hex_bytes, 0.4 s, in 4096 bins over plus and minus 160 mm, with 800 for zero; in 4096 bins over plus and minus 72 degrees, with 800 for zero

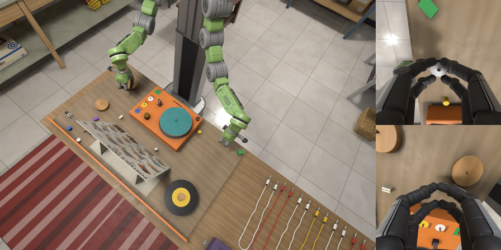R -260 1004 706, 0 100 0, 32 0 95, 0, tips 19 -8 146, 18 5 146, -18 7 146, -18 -6 146. L 312 1037 406, 0 100 -1, -61 -1 -79, 5, tips 19 10 146, 18 -11 146, -18 -11 146, -18 13 146. Base. Camera 1114, 9 90 43, 100 -10 0

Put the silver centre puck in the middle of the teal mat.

805803800800800800FFF8008008008008008008008008008008008003D396D69D800800800FFF80580E8028007E080D8007E080C80082080D800800800
